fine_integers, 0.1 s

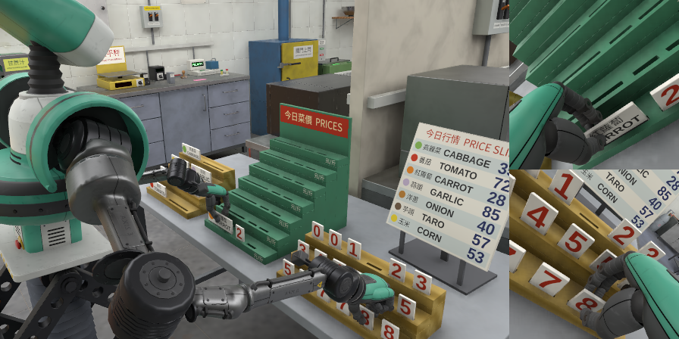R 450 -500 53, 21 1 -98, 98 -1 21, 17, tips 15 31 124, 24 63 125, 7 63 125, -10 40 66, -22 39 60. L 480 81 58, 12 1 -99, -99 2 -12, 2, tips 15 -37 124, 24 -54 125, 7 -54 125, -10 -42 56, -22 -42 51. Base. Camera -191 -930 662, 59 73 -35, 77 -64 -3
44966,-49982,5336,21286,21011,2277,1691,1540,3111,12390,2419,6307,12498,657,6298,12485,-967,4028,6583,-2159,3912,5989,47994,8097,5784,-21350,21695,-1197,174,1513,-3746,12390,2377,-5421,12509,706,-5420,12505,-995,-4233,5594,-2173,-4164,5066,0,0,0

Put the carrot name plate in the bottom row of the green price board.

44961,-49971,5356,21283,21008,2278,979,1540,3406,12390,2323,5919,12497,657,5910,12485,-970,4018,6522,-2142,3911,5992,48015,8139,5313,-21352,21694,-1194,97,1463,-3686,12390,2373,-5424,12508,700,-5422,12507,-1007,-4255,5570,-2135,-4165,5061,5,-10,-2
